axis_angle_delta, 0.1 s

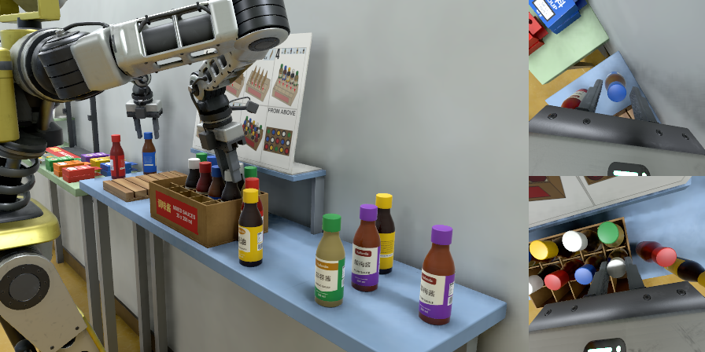R 388 -159 145, 26 0 -96, -1 -100 0, 28. L 520 534 141, 18 18 -97, 70 -71 0, 50. Base. Camera -213 -1031 390, 61 76 -23, 78 -62 0

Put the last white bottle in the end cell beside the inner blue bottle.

right position: -0.1 0.0 0.0; gripper: 0.0
left position: 0.0 0.0 -0.2; rotation: -0.12 -0.99 0.10 0.1
base: 0.0 0.0 0.0
